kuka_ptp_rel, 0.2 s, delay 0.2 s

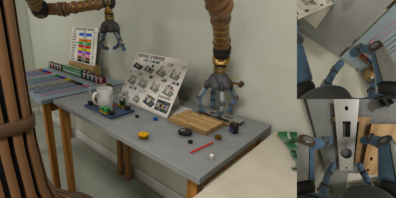R joints 46 77 -125 66 92 -52 -112, 727 -431 43, 0 0 -100, -71 70 0, 109, tips 0 -65 179, 65 0 179, 0 64 179, -65 0 179. L joints 60 65 -89 108 66 -98 43, 636 305 270, 0 0 -100, -100 6 0, 30, tips 0 25 163, 146 0 158, 0 -25 163, -143 0 160. Torso joints 523. Base. Camera -281 -1000 452, 66 68 -31, 72 -69 1

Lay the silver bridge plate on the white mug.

R: PTP_REL {A1 -0.15, A2 -0.67, A3 0.07, A4 -0.82, A5 -0.17, A6 0.17, A7 -0.42}
R: GRIP(93.0)
R: SET_thumb({thumb_x 0.0, thumb_y 3.7, thumb_z 0.0})
R: SET_index({index_x -4.3, index_y 0.0, index_z 0.1})
R: SET_middle({middle_x 0.0, middle_y -4.3, middle_z 0.1})
R: SET_ring({ring_x 4.3, ring_y 0.0, ring_z 0.1})
L: GRIP(30.6)
